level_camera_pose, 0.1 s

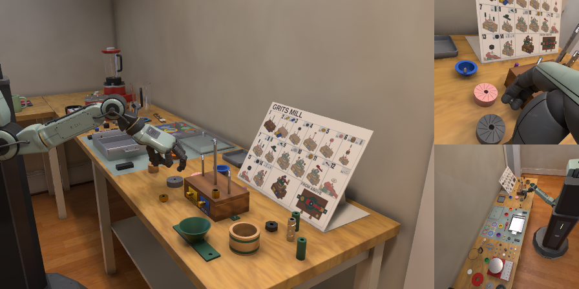R -167 462 1136, 10 94 32, 96 0 -30, 71, tips 19 11 149, 31 101 150, 8 101 150, -13 48 80. Base. Camera 1327, 0 33 94, 100 0 0
R458616534510594532596500470071t500500500i500500500m500500500r500500500 B500500500

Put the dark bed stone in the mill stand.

R459617534510594532596500471071
